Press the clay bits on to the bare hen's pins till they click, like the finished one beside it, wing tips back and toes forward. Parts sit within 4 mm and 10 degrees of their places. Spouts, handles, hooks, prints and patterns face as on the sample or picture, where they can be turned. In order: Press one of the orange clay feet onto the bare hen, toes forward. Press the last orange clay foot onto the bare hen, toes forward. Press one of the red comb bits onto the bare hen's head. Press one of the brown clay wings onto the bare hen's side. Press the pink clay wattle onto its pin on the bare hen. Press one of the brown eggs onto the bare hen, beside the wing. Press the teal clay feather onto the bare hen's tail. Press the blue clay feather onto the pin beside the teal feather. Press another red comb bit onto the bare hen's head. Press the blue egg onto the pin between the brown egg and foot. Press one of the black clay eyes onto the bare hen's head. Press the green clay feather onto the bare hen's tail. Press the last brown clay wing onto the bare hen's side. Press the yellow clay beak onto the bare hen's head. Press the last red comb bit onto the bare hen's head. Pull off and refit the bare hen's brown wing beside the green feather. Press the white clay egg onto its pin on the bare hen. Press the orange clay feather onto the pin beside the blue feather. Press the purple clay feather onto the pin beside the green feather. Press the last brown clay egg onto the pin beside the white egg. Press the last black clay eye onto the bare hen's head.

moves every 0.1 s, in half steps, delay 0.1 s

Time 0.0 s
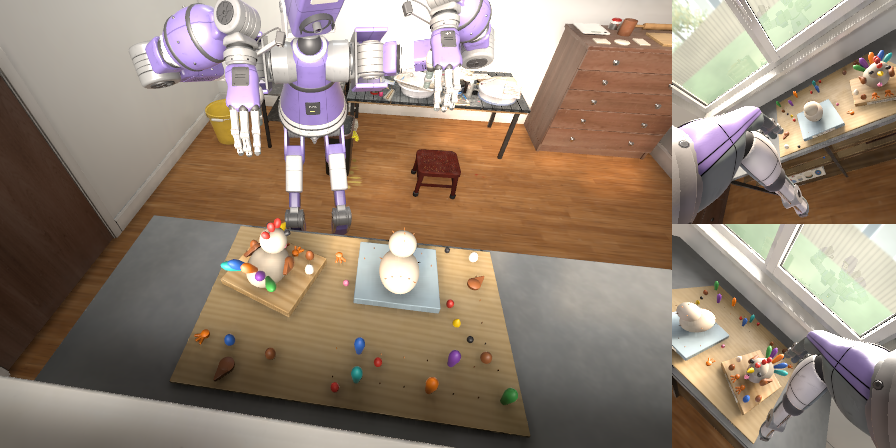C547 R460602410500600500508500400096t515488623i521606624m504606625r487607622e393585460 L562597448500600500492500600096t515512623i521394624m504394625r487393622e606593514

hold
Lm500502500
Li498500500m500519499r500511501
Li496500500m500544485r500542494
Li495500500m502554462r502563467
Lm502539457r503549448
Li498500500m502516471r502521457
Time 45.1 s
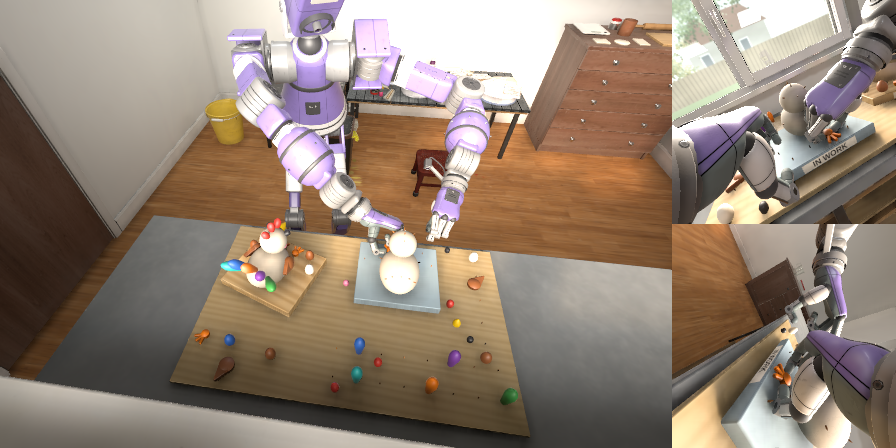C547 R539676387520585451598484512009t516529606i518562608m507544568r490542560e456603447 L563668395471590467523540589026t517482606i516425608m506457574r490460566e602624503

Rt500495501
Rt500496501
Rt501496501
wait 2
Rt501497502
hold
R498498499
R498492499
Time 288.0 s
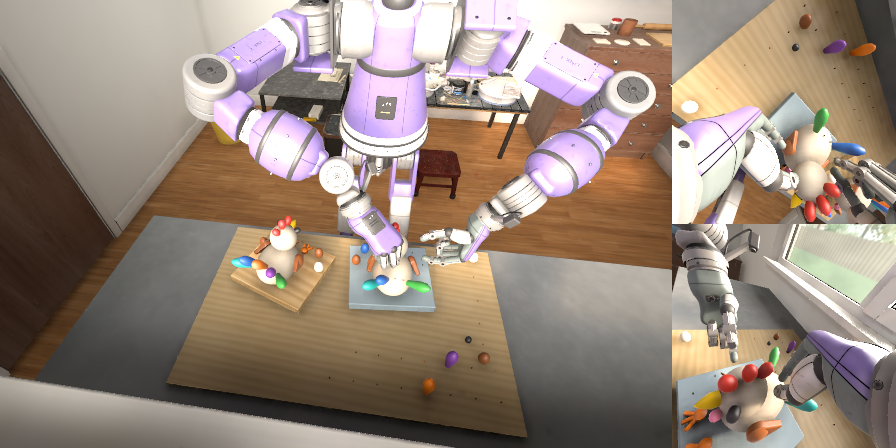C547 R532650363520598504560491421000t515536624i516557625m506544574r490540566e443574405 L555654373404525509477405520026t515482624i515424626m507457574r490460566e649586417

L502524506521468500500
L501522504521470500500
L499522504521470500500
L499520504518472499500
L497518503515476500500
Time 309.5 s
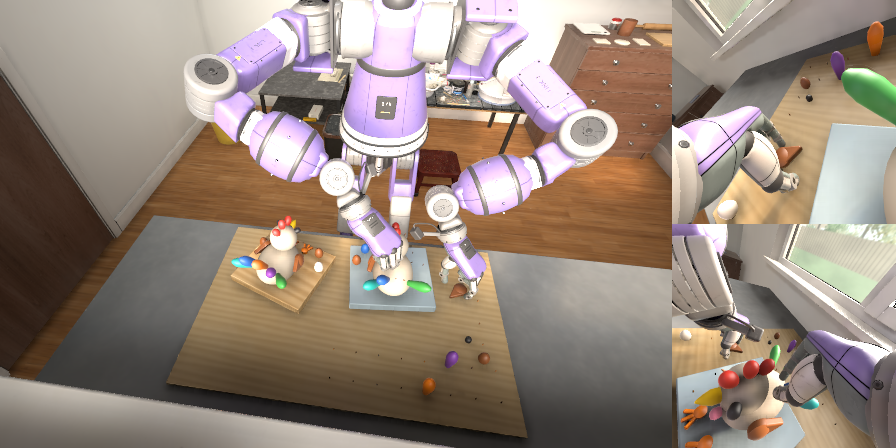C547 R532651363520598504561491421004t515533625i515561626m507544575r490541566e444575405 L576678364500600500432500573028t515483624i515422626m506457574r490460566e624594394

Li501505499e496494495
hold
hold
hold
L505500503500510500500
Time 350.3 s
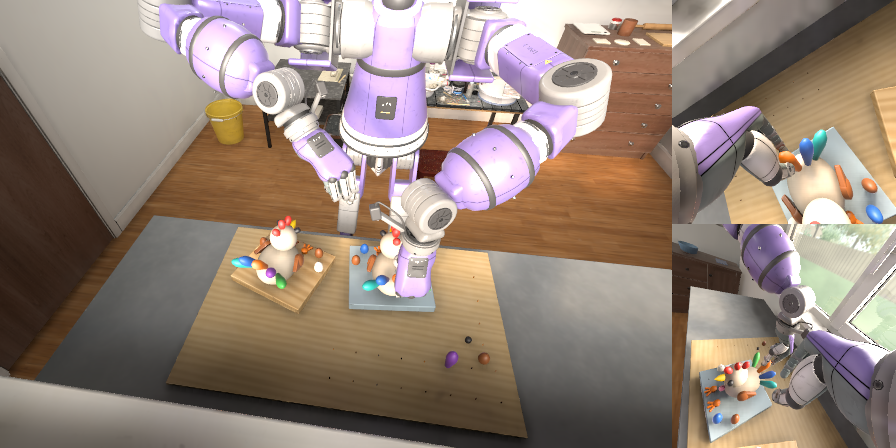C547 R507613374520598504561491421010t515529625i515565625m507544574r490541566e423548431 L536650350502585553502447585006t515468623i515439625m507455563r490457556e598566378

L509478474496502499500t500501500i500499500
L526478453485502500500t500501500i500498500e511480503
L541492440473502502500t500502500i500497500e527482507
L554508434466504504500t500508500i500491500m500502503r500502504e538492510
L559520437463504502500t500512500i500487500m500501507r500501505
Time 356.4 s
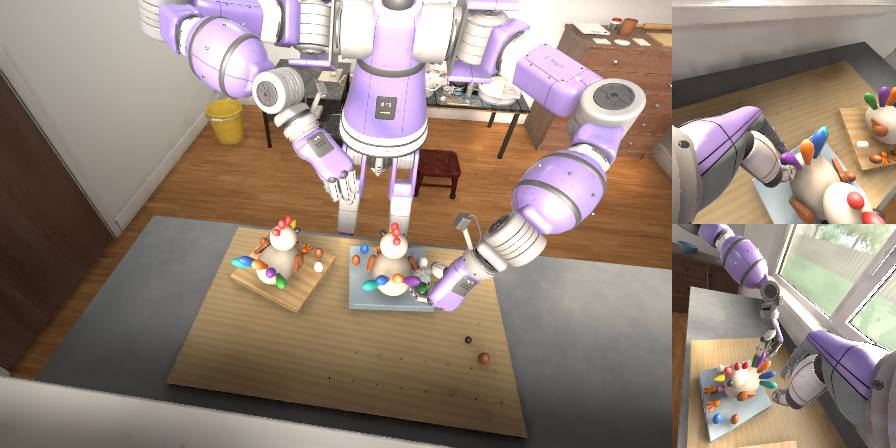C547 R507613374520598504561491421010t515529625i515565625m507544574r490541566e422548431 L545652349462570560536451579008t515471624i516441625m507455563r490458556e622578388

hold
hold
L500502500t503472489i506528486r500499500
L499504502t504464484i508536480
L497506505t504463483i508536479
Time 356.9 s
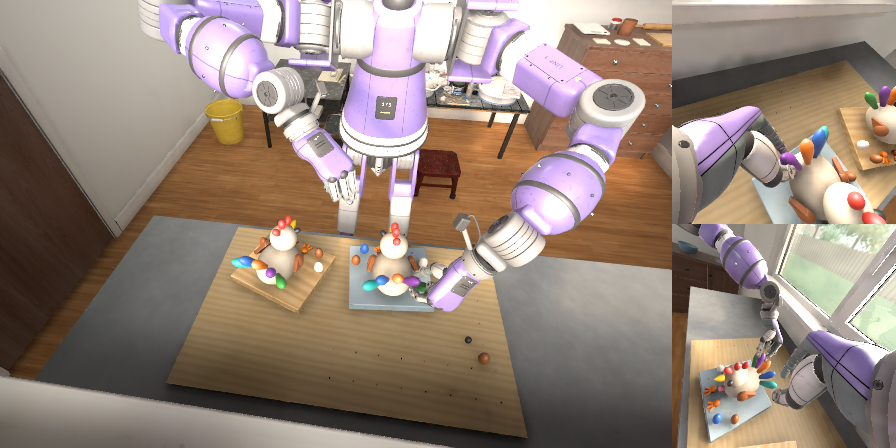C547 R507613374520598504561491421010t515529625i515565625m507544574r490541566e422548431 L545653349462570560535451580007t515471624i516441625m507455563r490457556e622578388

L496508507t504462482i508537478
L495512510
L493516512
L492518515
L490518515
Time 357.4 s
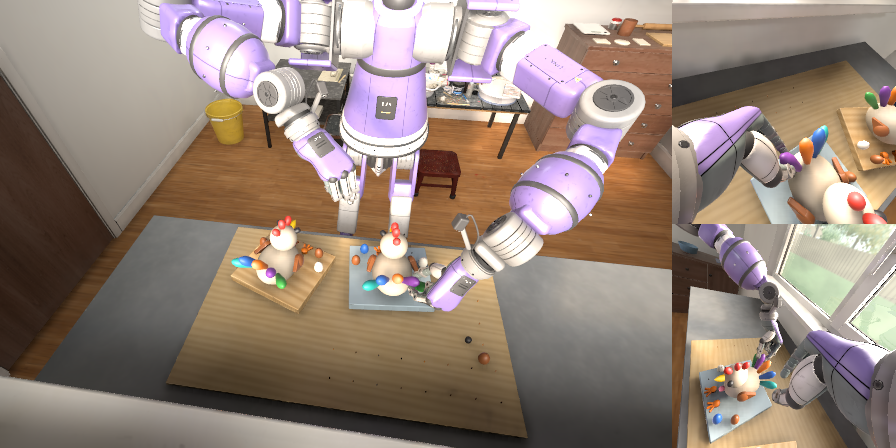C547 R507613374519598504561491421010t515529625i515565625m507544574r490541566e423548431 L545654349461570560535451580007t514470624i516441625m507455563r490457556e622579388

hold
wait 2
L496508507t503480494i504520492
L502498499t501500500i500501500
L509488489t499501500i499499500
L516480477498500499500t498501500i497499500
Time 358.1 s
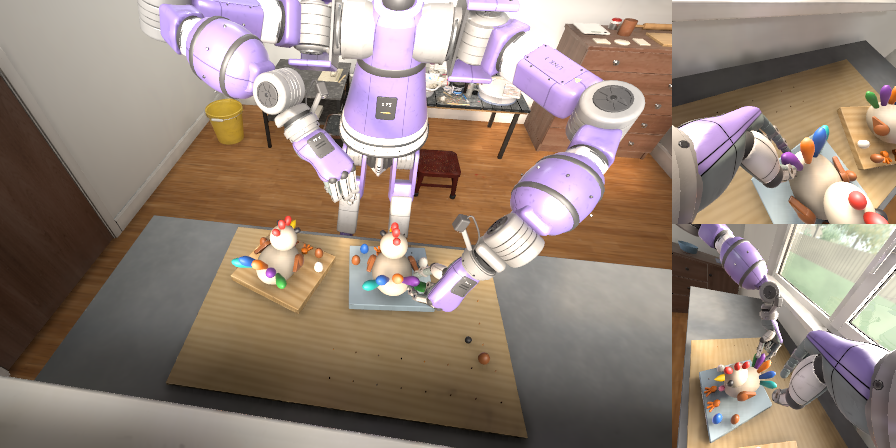C547 R507613373519598504561491421010t515529625i515565625m507544574r490541566e422548431 L545653349462570561535450579009t516472624i518440626m507455563r490457556e622579388

L538484460487502498500t499501499i499499499
L553496453478504496500t500502500i499496500m500500501r500501501
L564508450469506494500t500507500i499489500m500500504r500502505e522496512
L564516450467506493500t500511501i499485500m500501504r500501505e520498513
L567526451467506493500t500508501m499501507r500501506e521508515
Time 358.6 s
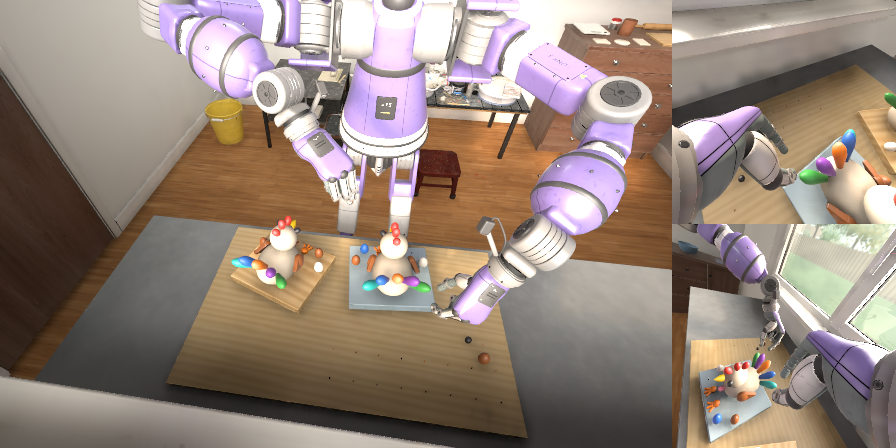C547 R507613374520598504561491421010t515529625i515565625m507544574r490541566e422548431 L559653337467582547537465586021t514479624i515429625m507456566r490459560e626577390

L567532453467508493500m499501507r500501505e520516517
L567536457467508493500t501501500i500498500r500501504e520520517
L564532456465506494500m500500503e518520518
L563538459467506493500e513526517
L556536463469506494500
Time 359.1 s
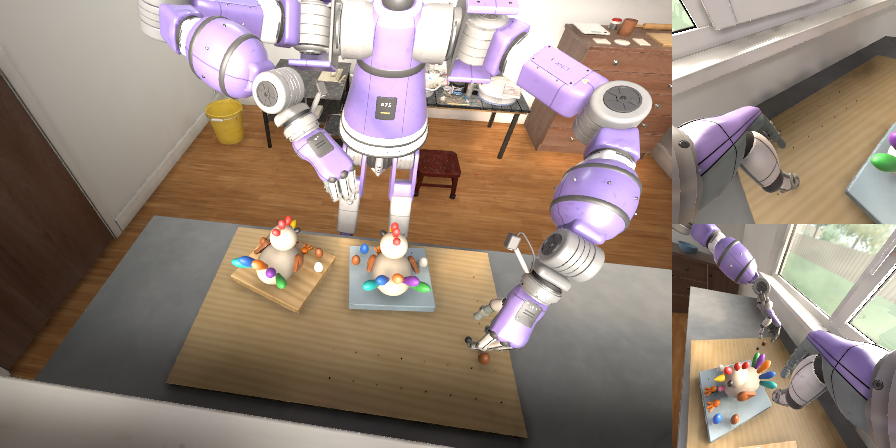C547 R507613374520598504561491421010t515529625i515565625m507544574r490541566e422548431 L574661325474593525541487590028t515483624i515423625m506457574r490460566e630581393

L542536473476504497500
L526530482485502498500
L510518491493500498500
L503508497498500499500
hold
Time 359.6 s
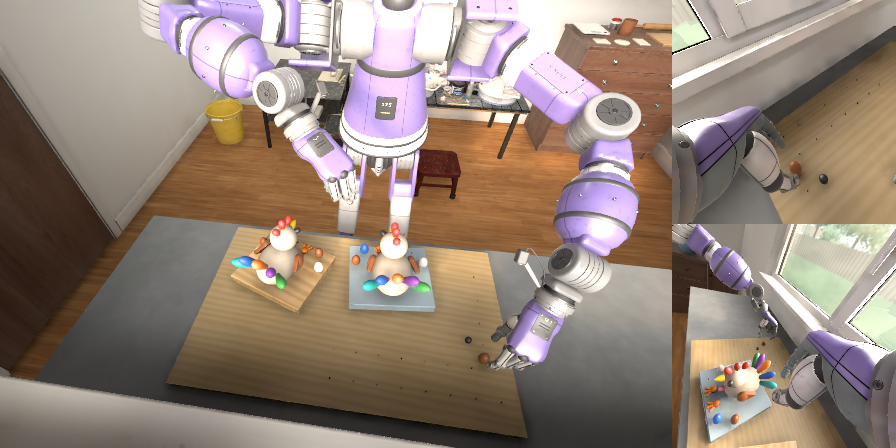C547 R507613373520598504561491421010t515529625i515565625m507544574r490541566e422548431 L582668319477597511543500590028t515483624i515423625m506457574r490460566e630588396

hold
L496516501t500497500i500502500
L495530504t500495500i500504500
L495540504t500495500i500504500
L497534503t500496500i500504500
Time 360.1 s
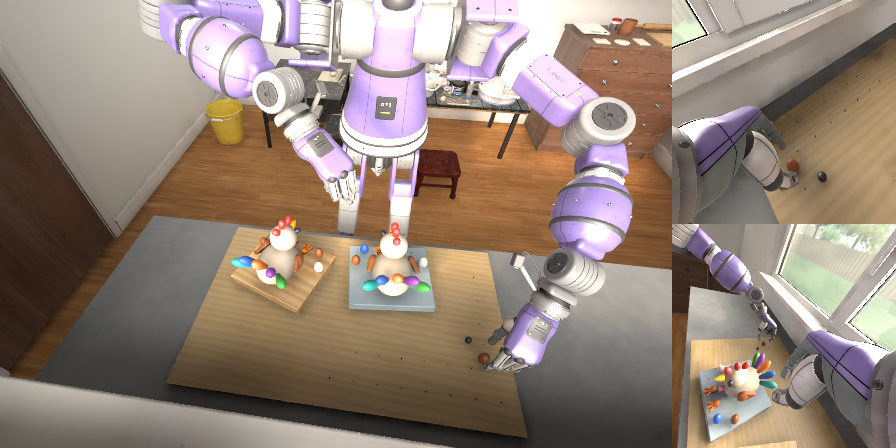C547 R507613374520598504561491421010t515529625i515565625m507544574r490541566e422548431 L582672320477597511543500590023t515480624i515426625m506457574r490460566e629590396

L499526502t500496500i500504500
L498512501t500496500i500504500
Lt500496500i500504500
Lt500496500i500504500
L500502500t500496500i500504500
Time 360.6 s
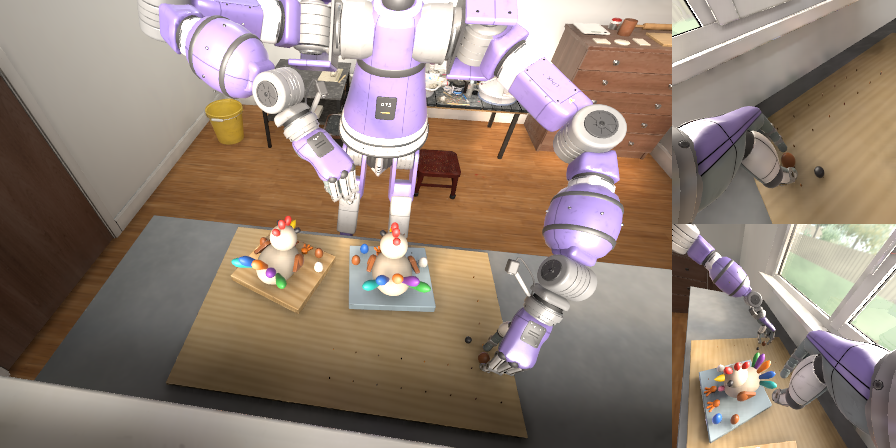C547 R507613374520598504561491421010t515529625i515565625m507544574r490541566e422548431 L581676320477597511543500590015t515474624i515432625m506457574r490460566e627594396

Lt500496500i500504500
Lt500496500i500504500
Lt500496500i500505500
Lt499500500i499501500
Lt500494498i501506498m500500499
L500498500t501487496i502512496m500500497r500500497
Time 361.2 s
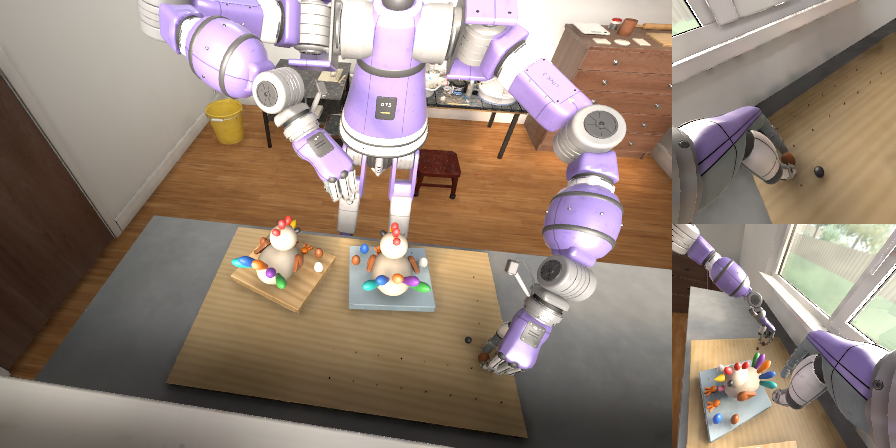C547 R507613374520598504561491421010t515529625i515565625m507544574r490541566e422548431 L581676320477597511543500590008t515470625i515436626m506457574r490460566e627594396

L500492500t502482494i503516494
L500482500t501484495i502515495m500500497r500500497
L500470500t501483495i502516495m500500497r500500497
L499458504500502500500m500500497
L494440521500504500500m500500497r500500497e531448507
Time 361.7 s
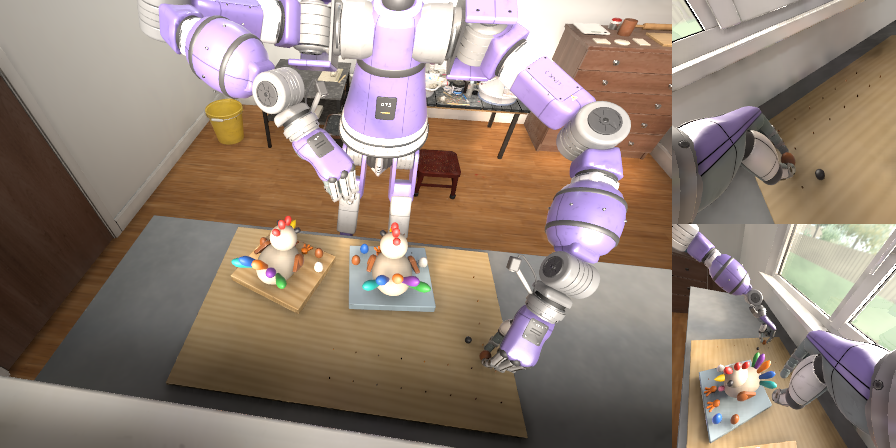C547 R507613374520598504561491421010t515529625i515565625m507544574r490541566e422548431 L581673320477597511543500590006t515468624i516438625m506457570r490460562e629591396

L486428544500508500500t502487496i502513496m500500497r500499497
L474436568500510500500t502488496i502512496m500500497
L464456590502512499500t502487496i502514496m500500497r500499498
L459476600502512501500t501485495i502515495r500499498
L457486602501512502500t502484495i503516495m500499498
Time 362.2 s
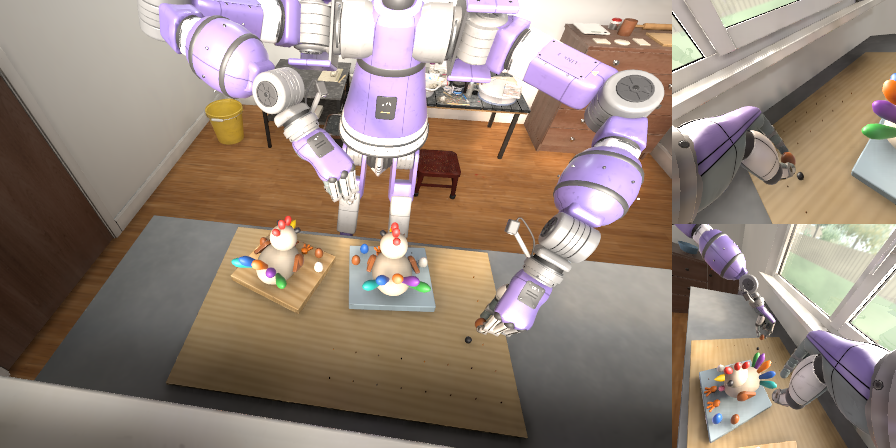C547 R507613374520598504561491421010t515529625i515565625m507544574r490541566e423548431 L577658333478597512549500587006t515468624i515437625m506457565r490458558e639578401

L455494603501512502500r500499499
L456498605502512499500m500499499
L456502605502512499500e518506524
L456504605502512499500e514512521
L455510603501512502500e509520518
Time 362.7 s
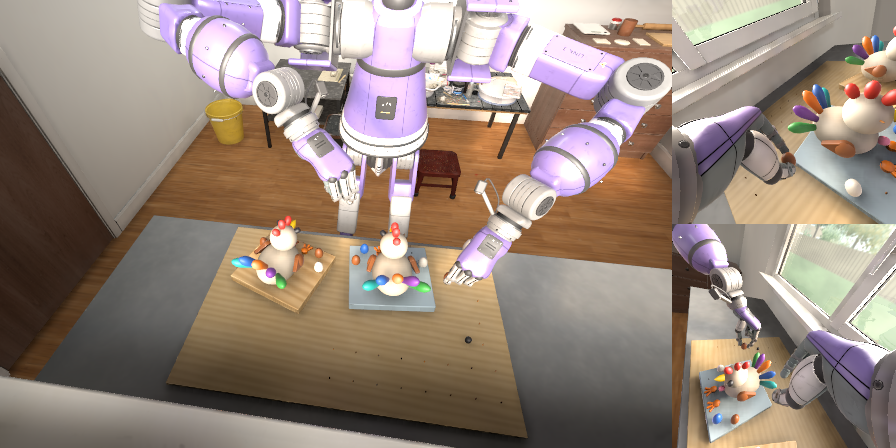C547 R507613374520598504561491421010t515529625i515565625m507544574r490541566e422548431 L566656359479597515558500582006t515468624i517438626m506455563r490457556e646577409

L459518600500510500500e505528515
L459530595500510500500
L464542582502510501500
L475544555502508501500
L486538529500506500500
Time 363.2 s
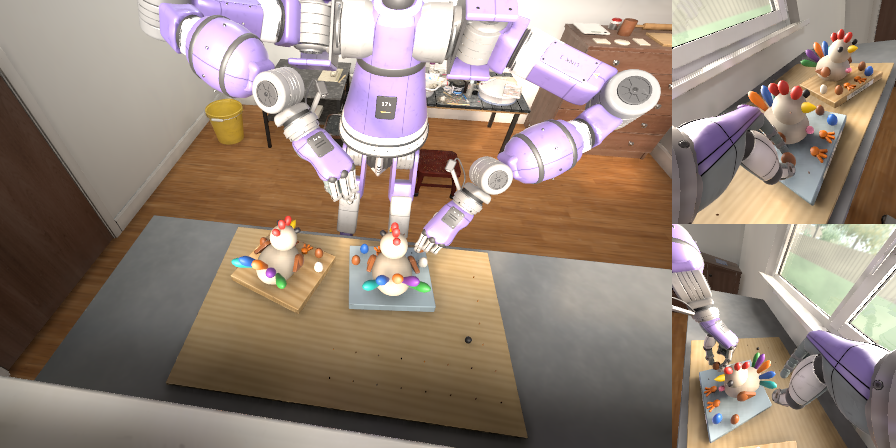C547 R507613374520598504561491421010t515529625i515565625m507544574r490541566e423548431 L555662384480597517565500576006t515468624i517438626m506455563r490457556e647585412

L495524510
L499510502
hold
hold
L500500500496500499500
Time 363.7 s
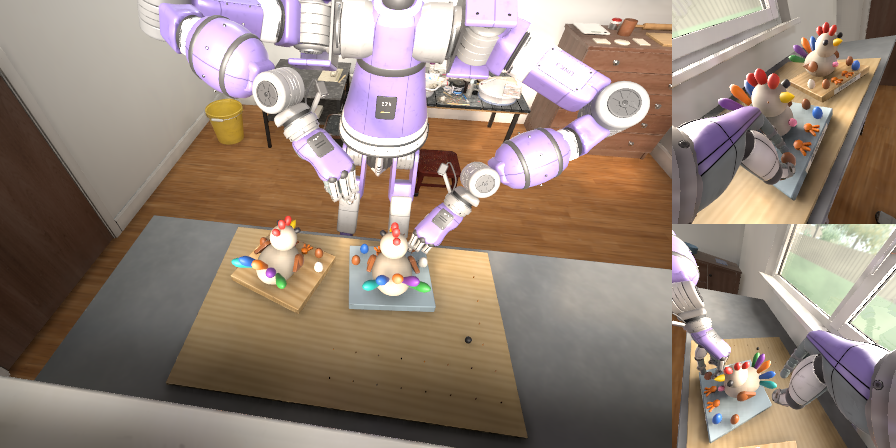C547 R507613374520598504561491421010t515529625i515565625m507544574r490541566e423548431 L553668388481597517567500574006t515468624i517438626m506455563r490457556e645589412

L500502500493500498500
L501504502
L500506500t503484495i501516494
L500506500
L500506500
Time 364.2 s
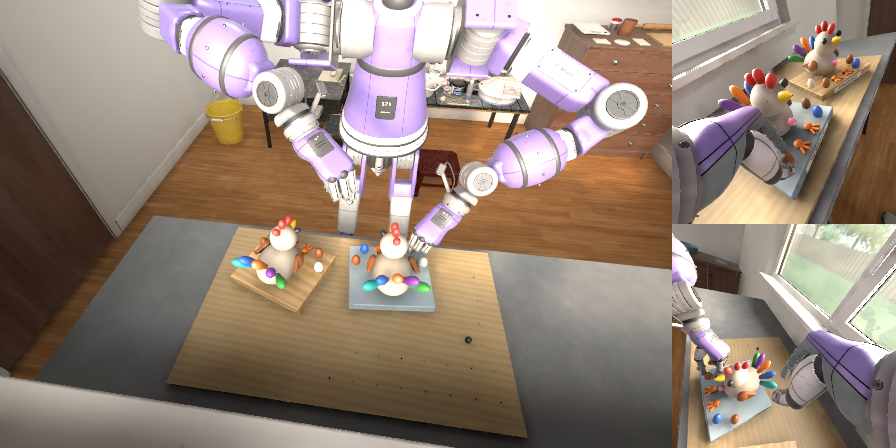C547 R507613374520598504561491421010t515529625i515565625m507544574r490541566e423548431 L553668388482597514567502574006t515468624i516438625m506455563r490457556e645590413

L500506500t502489497i501510497
L500506500t502493498i501506498
L500504500t501493498
L500502500t500493498
Lt499493498
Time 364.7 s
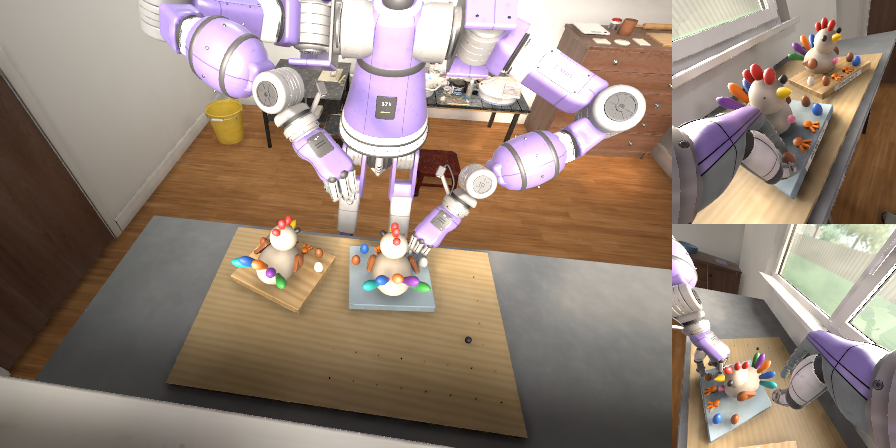C547 R507613374520598504561491421010t515529625i515565625m507544574r490541566e423548431 L553670388482597515567502574007t518468624i515437625m507455563r490457556e645591413

hold
Lt499491498i501509498m500500501r500500501
L500502500t500485495i502515495
L500504500t501483494i503518494
L500508500t501482494
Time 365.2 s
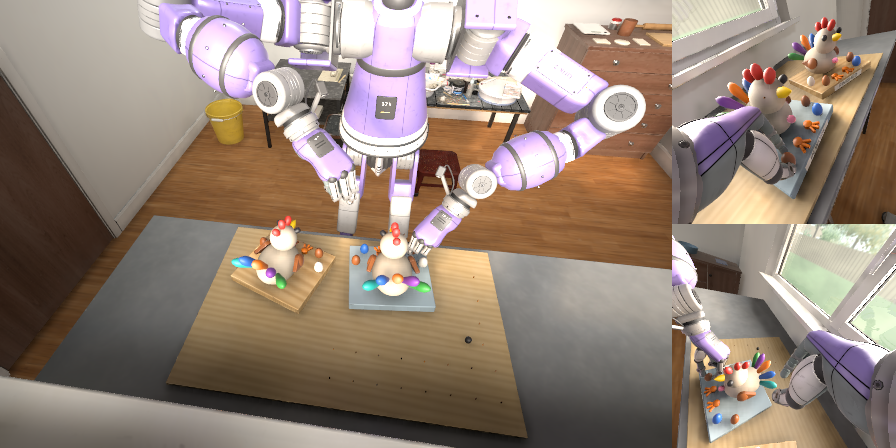C547 R507613374520598504561491421010t515529625i515565625m507544574r490541566e423548431 L553670388482597515567502574006t516468624i515437625m507455563r490457557e645591413

L500512500i503519493m500500499r500500499
L500516500t501481493i503520492
L500520500t501477491i504524490
L501522502t502472489i505526489
L501524502t502468486i506529486
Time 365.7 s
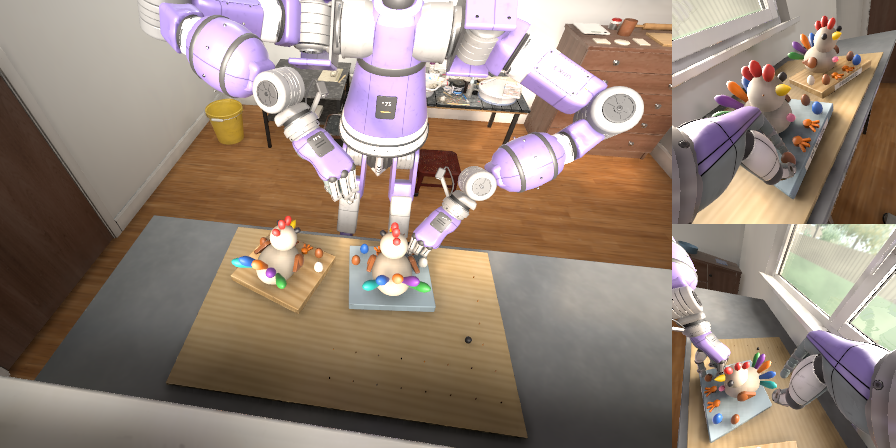C547 R507613374520598504561491421010t515529625i515565625m507544574r490541566e423548431 L553671388481597514567502574006t517468624i515439624m507455563r490457556e645592413

Lt503465484i507532484
Lt503461481i507535481
hold
hold
L501526502
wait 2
L501526502
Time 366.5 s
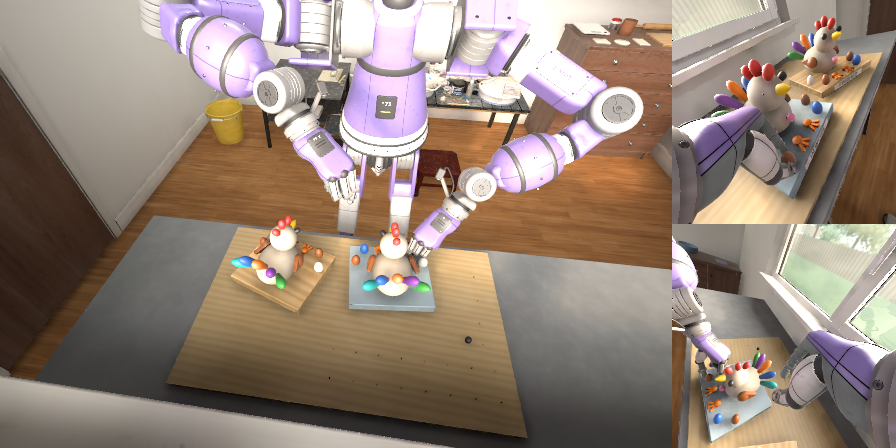C547 R507613374519598504561491421010t515529625i515565625m507544574r490541566e423548431 L553671388481597514567502574005t517468624i516439624m507455563r490457556e644592413

hold
hold
R508512493t500506499i500496500 L501512502t501479493i503519493
R517526489 L502498499t499500500i500501500
R532546482t500505500i500495500 L510486493t500501500i500499500
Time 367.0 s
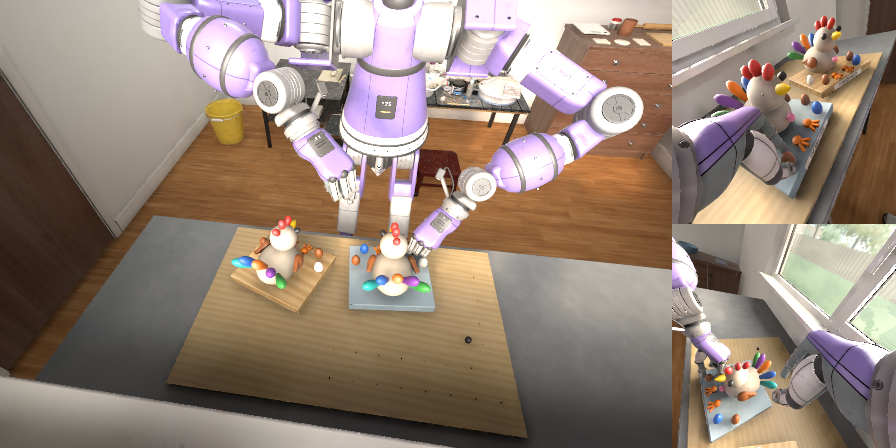C547 R507613374520598504561491421008t515530625i515564625m507544574r490541566e423548430 L553671388481597514567502574006t517468624i516439625m507455563r490457556e645592413

R544560481t501500500i500499500 L520472484t500501500i500499500
R555570480t501509497i502490497m500500499r500500498 L534456467498500499500t500502500i500499500
R558578477t500501500i500498500m500500501r500499500 L542444450495502497500t500508500i500493500m500501504r500501503e520440503
R555580475t500508497i501491497m499500500r500500499 L540446430494502493500t499510500i499491500m500501506r500501505
R553582476t502520492i503481491m500500497r500500497 L535458415493502492500m500500506r500501505
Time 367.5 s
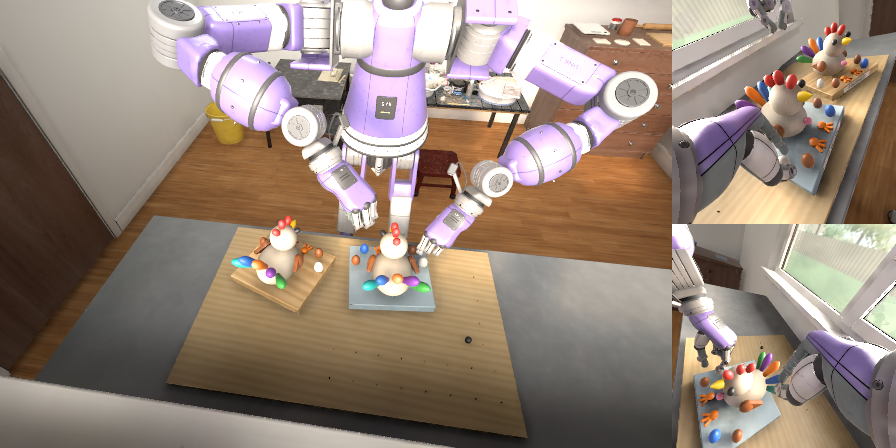C547 R519629369519598505561492422000t516539623i517555624m507543574r490540565e431557416 L559663381483598513567502574011t516472624i516435625m507456564r490457557e648583414

R552578478t500497501i500503501m500500501r500500501 L532472403493502492500m500500506r500501505
R546572480t500496501i498503501m500500499r500500501e546560464 L529486400493504492500m500500505r500501505
R531558487t500497501m500500498r500500499 L530496397493504492500i500499500m500500504r500501504
R519542492t500501500m500500501r500500501 L530504397493502490500e466478456
R507522496t501511497i502491497m500500499r500500499 L529516400493502490500
